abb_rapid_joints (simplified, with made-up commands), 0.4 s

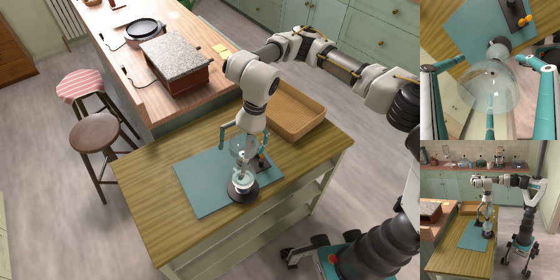R joints 89 67 -68 113 -89 96 87, 482 -251 236, 20 9 -98, -75 65 -9, 134, tips 0 -73 199, 64 37 199, -64 37 200. Torso joints 333. Base. Camera 566 226 955, 0 -62 -78, -99 11 -9
MoveAbsJ [88.8,66.7,-68.3,113.3,-89.3,95.7,86.6], v10, fine, tool0;
g_MoveTo 134.4;
Set_thumb [0.0,-73.3,199.3];
Set_index [63.8,37.0,199.4];
Set_middle [-64.0,36.8,199.8];
Set_torso [333.4];
Set_base [0.0,0.0,0.0];

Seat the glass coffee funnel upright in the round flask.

MoveAbsJ [90.2,60.3,-72.9,106.1,-87.5,104.1,86.3], v80, fine, tool0;
g_MoveTo 134.7;
Set_thumb [0.0,-73.6,199.2];
Set_index [64.5,37.2,199.3];
Set_middle [-64.1,36.8,199.8];
Set_base [0.1,0.0,0.0];
